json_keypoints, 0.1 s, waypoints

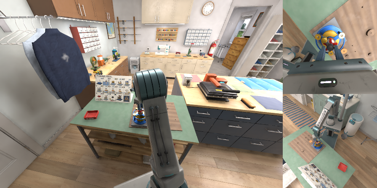R 567 -50 1000, 0 0 -100, 63 -78 0, 30. Base. Camera 22 123 1540, 78 -26 -57, -31 -95 0
{"arm": {"points": [566.4, -50.6, 1120.0, 551.0, -30.9, 1000.0, 582.1, -69.7, 1000.0]}, "base": [0.0, 0.0, 0.000]}

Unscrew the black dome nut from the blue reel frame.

{"arm": {"points": [566.5, -50.9, 1120.4, 558.0, -27.4, 1000.4, 575.2, -74.0, 1000.3]}, "base": [-0.1, 0.0, 0.000]}
